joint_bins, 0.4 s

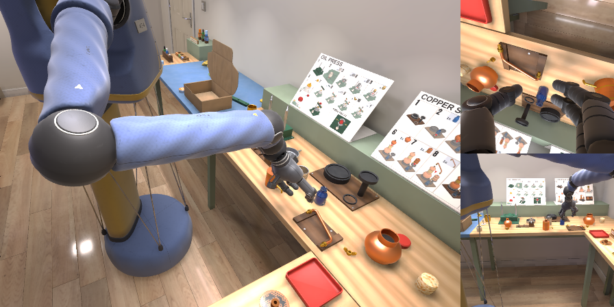R joints 54 71 -73 113 -46 -29 -13, 747 -437 126, 52 9 -85, -55 79 -26, 56, tips 0 -40 177, 15 38 178, -15 38 178. Torso joints 834. Base. Camera 488 -1093 765, 1 81 -59, 100 2 4

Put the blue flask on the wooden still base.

141 85 137 92 75 129 222 95 128 128 128 128 128 128 128 128 128 128 128 128 128
